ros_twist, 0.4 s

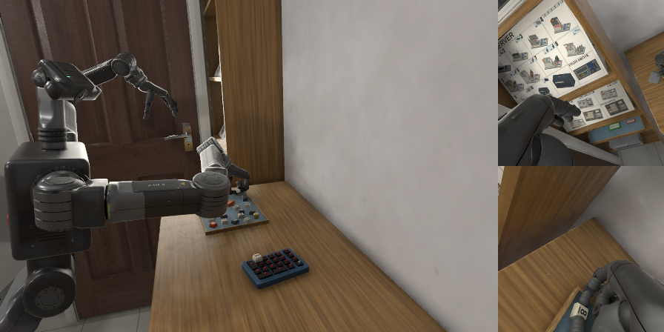R 601 23 9, 0 0 -100, 100 -2 0, 5, tips 18 32 107, 19 60 108, 6 43 69, -10 40 61, -21 39 55. L 407 275 310, 0 0 -100, -100 0 0, 96, tips 15 12 123, 21 -106 124, 4 -106 125, -13 -107 122, -28 -104 102. Base. Camera 118 -959 451, 46 84 -29, 87 -49 -5

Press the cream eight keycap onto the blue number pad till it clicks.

right_twist: {linear: {x: 0.000, y: -0.002, z: 0.033}, angular: {x: 0.00, y: 0.00, z: 0.00}}
right_gripper: {position: 0.000}
right_thumb: {thumb_x: 0.000, thumb_y: 0.000, thumb_z: 0.000}
right_index: {index_x: 0.000, index_y: 0.000, index_z: 0.000}
right_middle: {middle_x: 0.000, middle_y: 0.000, middle_z: -0.009}
right_ring: {ring_x: 0.000, ring_y: 0.002, ring_z: -0.008}
right_little: {little_x: -0.003, little_y: 0.003, little_z: -0.005}
left_twist: {linear: {x: 0.000, y: 0.000, z: 0.000}, angular: {x: 0.00, y: 0.00, z: 0.00}}
left_gripper: {position: 0.096}
left_thumb: {thumb_x: 0.000, thumb_y: 0.000, thumb_z: 0.000}
left_index: {index_x: 0.000, index_y: 0.000, index_z: 0.000}
left_middle: {middle_x: 0.000, middle_y: 0.000, middle_z: 0.000}
left_ring: {ring_x: 0.000, ring_y: 0.000, ring_z: 0.000}
left_little: {little_x: 0.000, little_y: 0.000, little_z: 0.000}
cmd_vel: {linear: {x: 0.000, y: 0.000}, angular: {z: 0.000}}
